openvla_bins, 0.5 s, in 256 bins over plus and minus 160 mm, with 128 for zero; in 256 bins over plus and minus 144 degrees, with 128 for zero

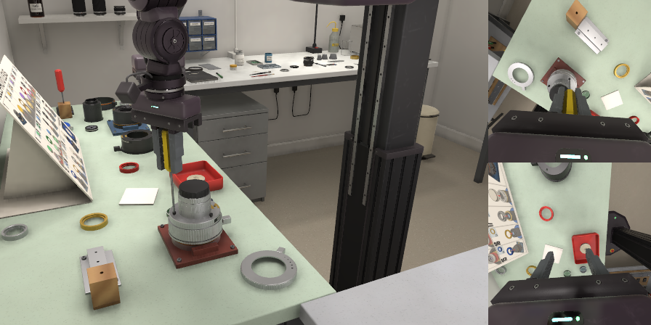R -194 -129 1013, -1 92 40, 92 -15 37, 62. L -128 2 742, 0 92 40, -86 -21 47, 20. Base. Camera 471, 1 -92 -40

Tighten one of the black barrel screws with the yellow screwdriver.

128 128 128 128 128 128 144 127 127 131 128 180 151 0 128 128 128
